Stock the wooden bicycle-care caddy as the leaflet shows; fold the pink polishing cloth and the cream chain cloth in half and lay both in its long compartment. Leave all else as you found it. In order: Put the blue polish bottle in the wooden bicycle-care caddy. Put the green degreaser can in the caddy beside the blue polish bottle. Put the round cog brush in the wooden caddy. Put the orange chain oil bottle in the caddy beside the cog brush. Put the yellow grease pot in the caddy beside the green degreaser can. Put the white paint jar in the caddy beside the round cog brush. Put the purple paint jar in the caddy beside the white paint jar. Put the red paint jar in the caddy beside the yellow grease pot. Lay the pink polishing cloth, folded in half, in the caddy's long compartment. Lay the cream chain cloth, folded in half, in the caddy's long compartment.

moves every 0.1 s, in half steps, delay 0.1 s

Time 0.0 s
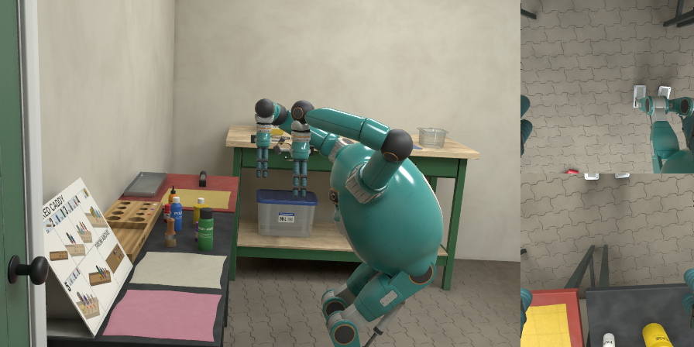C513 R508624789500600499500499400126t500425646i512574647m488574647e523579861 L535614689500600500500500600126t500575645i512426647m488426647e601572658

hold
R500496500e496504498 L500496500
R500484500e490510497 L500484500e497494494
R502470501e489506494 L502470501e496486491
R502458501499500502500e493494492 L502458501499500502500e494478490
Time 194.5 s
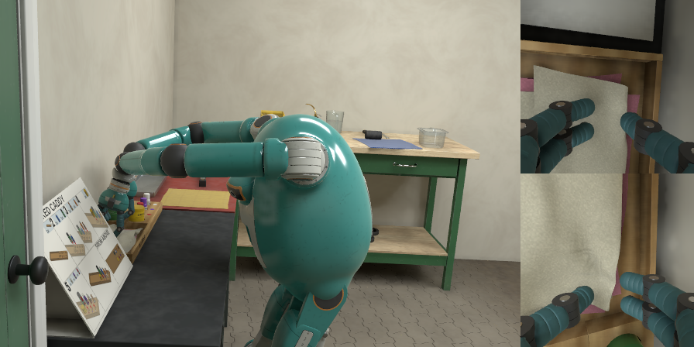C513 R387653717471596500404471501022t500480645i512519647m488519647e449589775 L387653671471594481405470501022t500520646i512481647m488481647e450583626

R528450501500500493500 L527450498503500492500
R548446503500500488500 L545444500504500491500
R563442502500500486500 L561442501504500486500
R572444503500500486500 L569442499505502484500
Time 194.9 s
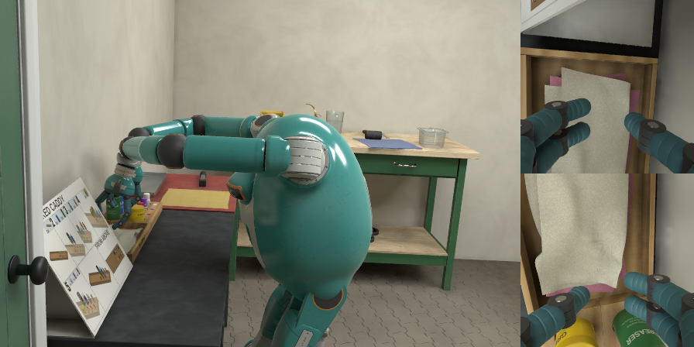C513 R394643717476597500403476501029t500476645i512523647m488523647e450584777 L394643671475595483403475500029t500524646i512478647m488478647e449577620

R574444503500500486500 L572444499505502484500
R574444503501500484500 L571444501505500484500
R574444503501500484500 L571444501506500483500
R572448503501500484500e515464514 L568446501506502483500
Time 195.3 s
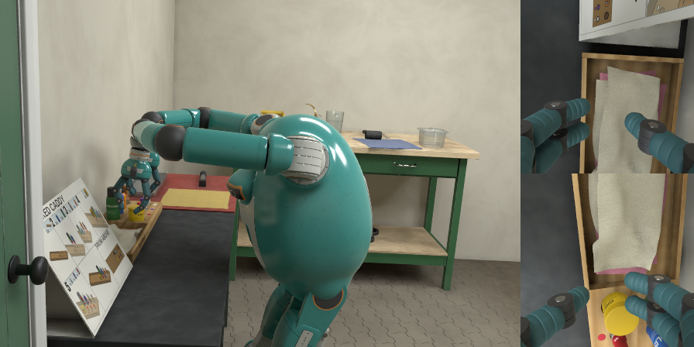C513 R413629718488599500401488501030t500476645i512523647m488523647e455576783 L412629672488599488401488500029t500524646i512477647m488477647e448569610

R556458502500500486500 L555456500504502486500
R537472502499500490500 L536472499501500491500
R518486502 L517486499
L504496500
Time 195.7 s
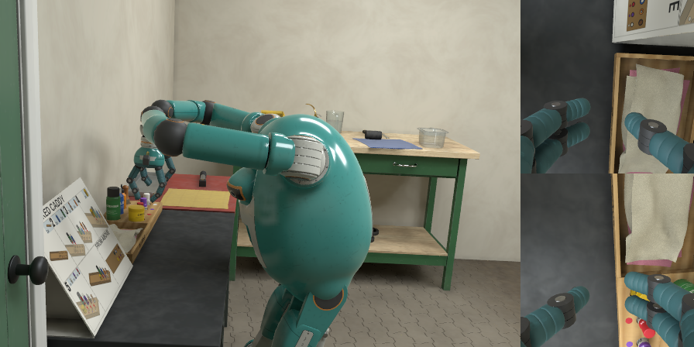C513 R421623718495600500400495501030t500476645i512523647m488523647e456571785 L420622672494599490400494501029t500524646i512477647m488477647e448566607

R500500500 L500500500501500498500
hold
L500500500
hold
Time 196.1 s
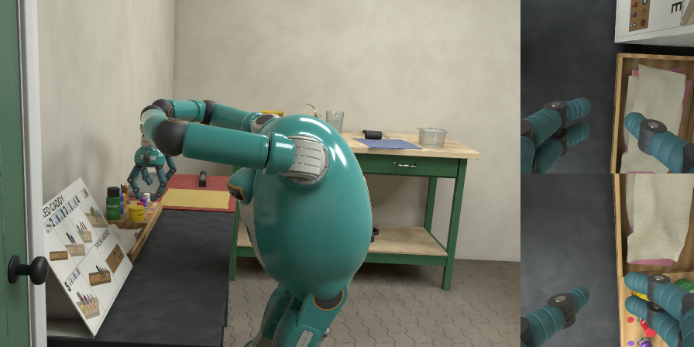C513 R422622718495600500400495501030t500476645i512523647m488523647e457571785 L421622672495599491400495501029t500524646i512477647m488477647e448566607

R500500500
hold
hold
hold
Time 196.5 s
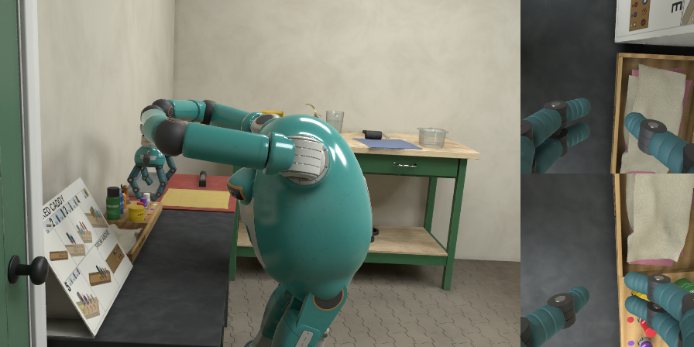C513 R422622718495600500400495501030t500476645i512523647m488523647e457571785 L421622672495599491400495501029t500524646i512477647m488477647e448566607

hold
hold
hold
hold
